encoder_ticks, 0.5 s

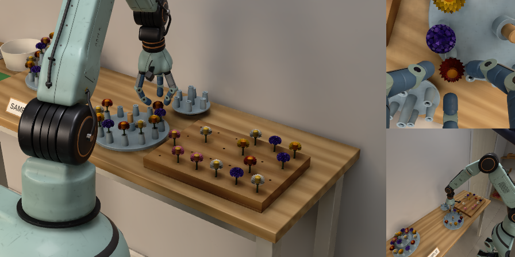R joints -19 24 104 -5 40 -68, 465 160 942, 8 2 -100, 0 100 2, 40, tips 0 -29 147, 25 13 147, -24 14 147. Torso joints 268. Base. Camera -748 -852 1713, 70 52 -48, 59 -81 -1
1834,2316,3231,1993,2501,1276,40,0,-29,147,25,13,147,-24,14,147,268,0,0,2048

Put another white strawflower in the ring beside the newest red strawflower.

1941,2250,3279,2030,2540,1070,40,0,-29,147,25,13,147,-24,14,147,268,0,0,2048
